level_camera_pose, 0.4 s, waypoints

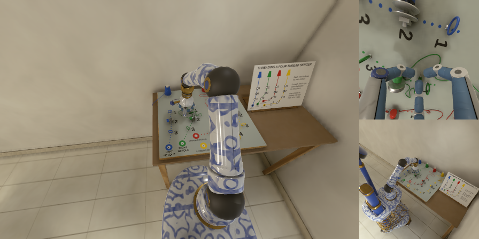R 39 644 574, -1 100 1, 16 0 99, 20, tips 0 -18 133, 16 9 132, -16 9 132. Base. Head -6 51. Camera 1456, 0 78 62, 100 0 0
R510661394499600501516500599020t500500500i500500500m500500500 B500500500 E500500

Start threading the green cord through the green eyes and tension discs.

R510662393499600501516500599021t500499500m500501500 E501500
